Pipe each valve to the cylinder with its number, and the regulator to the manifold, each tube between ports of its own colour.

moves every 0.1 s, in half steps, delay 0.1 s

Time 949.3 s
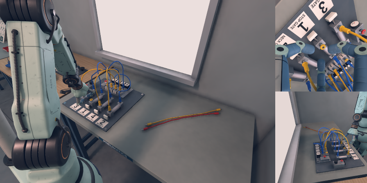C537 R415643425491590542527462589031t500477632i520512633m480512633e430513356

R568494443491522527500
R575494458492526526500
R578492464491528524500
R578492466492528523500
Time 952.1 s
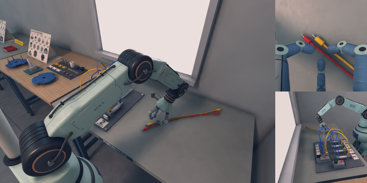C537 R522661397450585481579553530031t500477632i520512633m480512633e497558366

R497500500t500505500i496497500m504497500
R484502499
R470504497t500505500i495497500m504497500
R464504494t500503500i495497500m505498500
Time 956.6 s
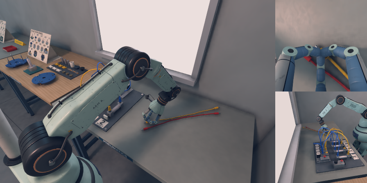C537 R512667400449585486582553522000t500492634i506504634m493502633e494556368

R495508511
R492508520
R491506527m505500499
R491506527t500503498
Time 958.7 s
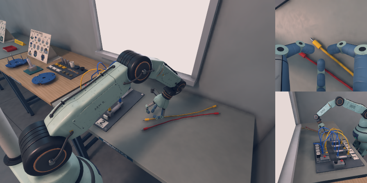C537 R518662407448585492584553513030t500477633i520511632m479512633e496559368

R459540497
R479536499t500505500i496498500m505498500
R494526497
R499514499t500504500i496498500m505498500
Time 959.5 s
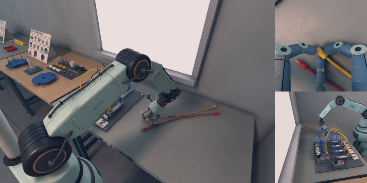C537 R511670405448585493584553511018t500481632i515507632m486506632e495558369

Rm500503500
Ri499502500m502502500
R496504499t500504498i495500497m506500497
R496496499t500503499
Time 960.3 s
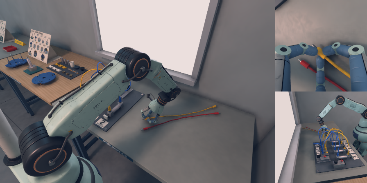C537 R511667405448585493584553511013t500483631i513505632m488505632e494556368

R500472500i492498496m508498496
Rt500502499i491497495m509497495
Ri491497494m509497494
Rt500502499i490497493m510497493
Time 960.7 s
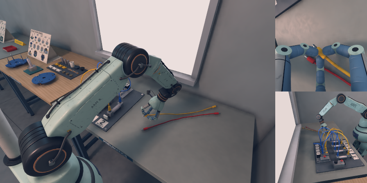C537 R511661405448585493584553511011t500485630i512505632m488505632e493552367

R497498500i489497493m511497493
R469482490m512497492
R433462475i488497492
R413448467
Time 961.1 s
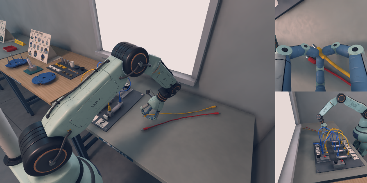C537 R509660404447585493584553511010t500486629i512504632m488504632e491550366

R407446468t500500501
R411448469
R411448469
R411450469i488498492
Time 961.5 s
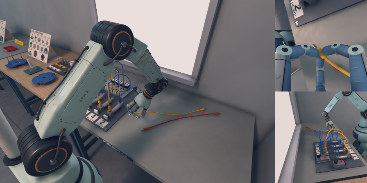C537 R489649397448585493584552511010t500486629i512504632m488504632e478532361

R407448470
R409450472
R407452473m513498492
R405454479i487498492
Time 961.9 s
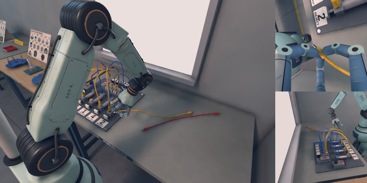C537 R469638390448585493585552511010t500486629i512504632m488504632e464518352

R402456485t500500501
R399460493m513498491
R397464499
R397472510
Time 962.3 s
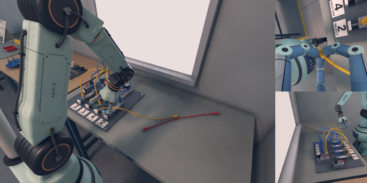C537 R448628386448585493585552511011t500486629i512505632m488505632e450509342

R397478522
R404490541500492503500i487498491
R411502559500482503500
R432518579501476501500t500500501
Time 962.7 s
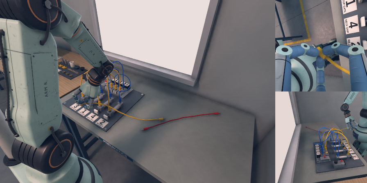C537 R425624390448585491584552513011t500486630i512505632m488505632e441507339

R455530592501472501500
R474532589503476494500
R491530574507484487500
R499520548511492477500
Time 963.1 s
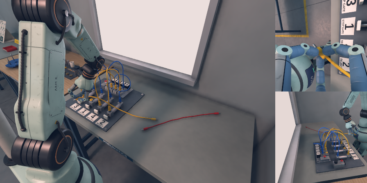C537 R414629408453586482581551529011t500486630i512505632m488505632e439514357

R500514530513498468500
R499508521516500466500
R501508520516500466500t500500501
R501508520516500466500
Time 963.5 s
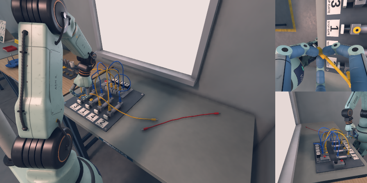C537 R415633416472595488588530536011t500486630i512505632m488505632e435515359

R501510520514500464500
R501510520514500464500i487498491
R499510518514500464500
R499508518515500467500
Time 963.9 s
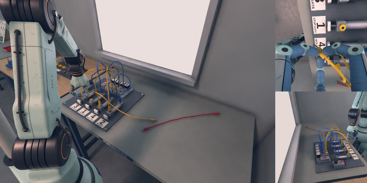C537 R416635420499600499593502538011t500485631i512505632m488505632e429514358

R501508517513500468500
R500508514512500473500m514499490
R500508514512500473500
R500508514511500474500
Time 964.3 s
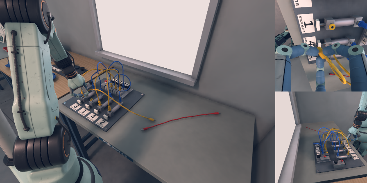C537 R417637424521597509590477537011t500485631i512505632m488505632e424515360

R499508513509500476500
R500508511509500476500
R499508513511500477500
R500508511509500478500
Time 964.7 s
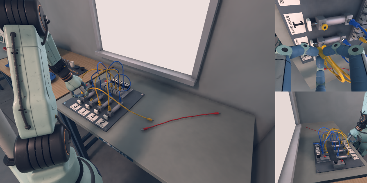C537 R417638427540590516584457534011t500485631i512506632m488505632e418518364

R500508511509498478500
R500506511509498478500
R499508510508500480500
R499508510508500483500
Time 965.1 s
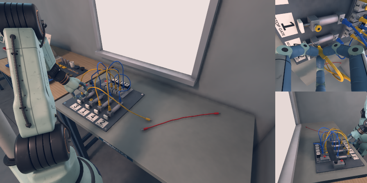C537 R418640430554581522575442531011t500485631i512506632m488505632e412522368

R500508508508500483500
R502510513508500483500
R502514518505500486500
R505520527503500491500
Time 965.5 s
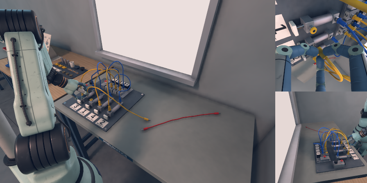C537 R418641433564572527567431527011t500485631i512506632m488505632e407527372

R508528532
R506520522t500499500
Rm514500490
R500500500t500500501
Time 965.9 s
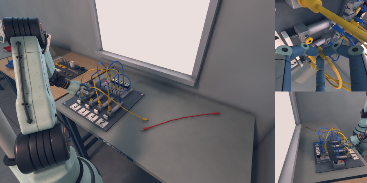C537 R419646439567570527564428526011t500485631i512506632m488505632e405533378

hold
hold
Rt500501500m514499491
hold
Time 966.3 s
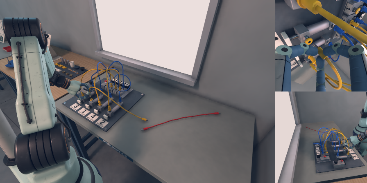C537 R419646439566570527564428526012t500484631i512506632m488505632e405533378

hold
R501508496
R503516491
R501512493
Ri488497492
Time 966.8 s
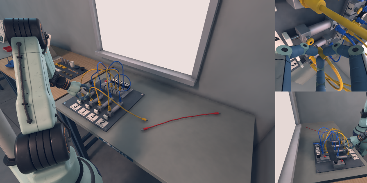C537 R420648438566570527564428526012t500485631i512506632m488505632e405534378

hold
hold
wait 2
R499504501t500502499i485496490m516498490
R499508501t500503498i485495489m517498489
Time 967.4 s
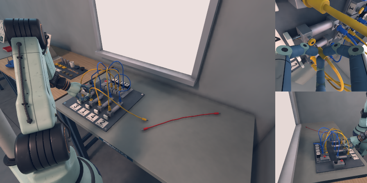C537 R420648438566570527564428526012t500485631i512506632m488505632e405534378

R501510499m517498488
R506508497
R507506498t500501500
R504506498t500500501i485496489
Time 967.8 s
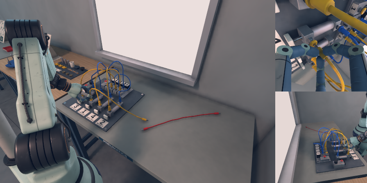C537 R420650437566570527564428526010t500487629i512505632m488505632e405535379

R500506500
R499506501
R496504502494500503500
R493504502492500506500
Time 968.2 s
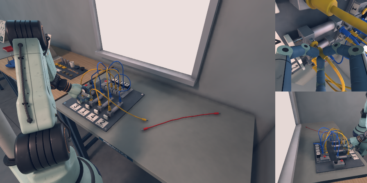C537 R420651437566570527565428526010t500487629i512506632m488506632e405535380

R494506503m517498489
R497510500t500504497i487494491m513494491
R497510500
R497508500
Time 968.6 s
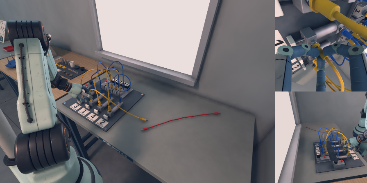C537 R420652438565572525566431528009t500488629i513505632m488506632e405536380

Rt500501500
R500506500
Rt500500501
hold
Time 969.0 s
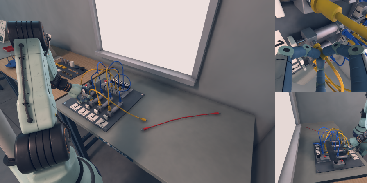C537 R419652437565572525566431528009t500489628i512505632m488505632e405536380

Ri489496493m511496493
Rt500499500i496498498m504498498
Ri501500500m499500500
Rt500497500i503502500m497502500
Rt500497500i503502500m497502500
hold
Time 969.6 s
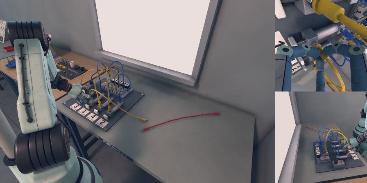C537 R419653437565572525566431529013t500487628i514506632m486506632e405536380

Rm499501500
hold
R500498500499500501500
R504482501493502513500
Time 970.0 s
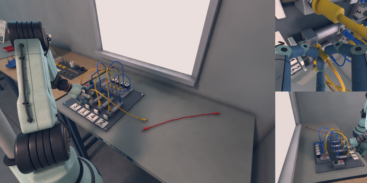C537 R419653437565572525566431529016t500486628i516507632m484507632e405536380

R510466501489504526500t500501505i496500501m504499501
R513466501490504531500
R508478500490502531500t500499504i496499501m499502501
R507490501490498531500t500498500i495498500m498502500
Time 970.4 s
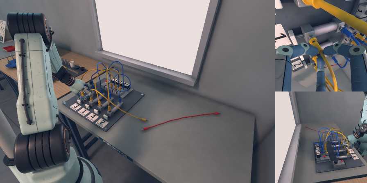C537 R421647437550584518578446531014t500484633i513507633m487507633e412529376

R506496503491496530500i495498500
R504500501495498520500i495497500
Ri495497500
Ri495497500
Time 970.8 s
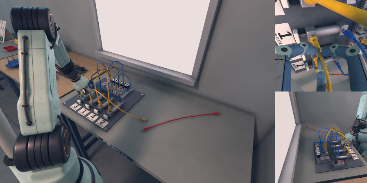C537 R421647438534593515586463535013t500483633i507504633m485509633e419525373

Rt500503499i497498498m504498498
R494502500t500505500i496497500m504498500
R492506500t500505500i495497499m504498500
R494510500t500505501i496497500m504498501
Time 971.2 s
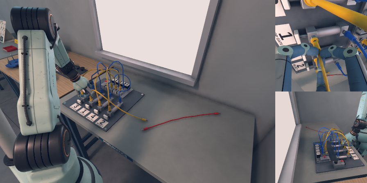C537 R420647438534593514586463535005t500486632i503503633m488507632e419525373

R497512500t500505500i501498500m504497500
R500516500t500502500m505497500
R501520501t500501499i499496498m503498498
R503522500t500504498i493493495m506495495
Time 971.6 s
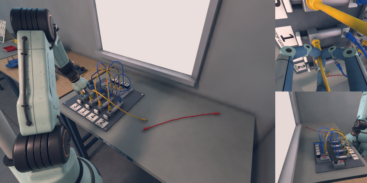C537 R419648438534593515586463535002t500490631i503504633m490507633e418526374

R503524500t500507496i489491491m510492491
R503526500t500507497i488490490m512492491
R504528501
R504524501
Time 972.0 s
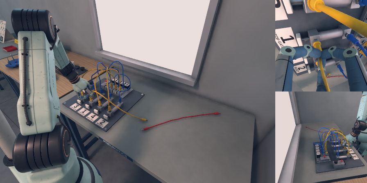C537 R419650438534593515586463535001t500491629i502505631m490507631e418527375

hold
hold
R503508500t500505498i490491492m510493493
R499494499t500497501i501497498m502497497
R486484495503496500500t500489503i513504501m493503500
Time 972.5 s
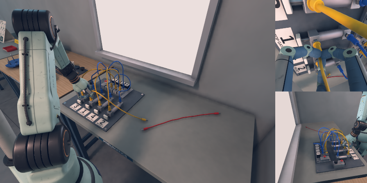C537 R419650438534593514586463535001t500491630i502505631m490507632e418527375

R471474487507494501500t500486503i518507501m490505501
R470464480507498507500i516508501m490503500
R474460478507504513500i509505501m494501499
R488464481505514518500i503502501m498500500
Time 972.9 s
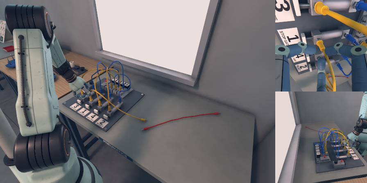C537 R415645436532593518586464536026t500478633i517510632m482511633e418523370

R497466480505522524500
R499468480505524527500
R499468477505524527500m501500500
R501466479505526527500
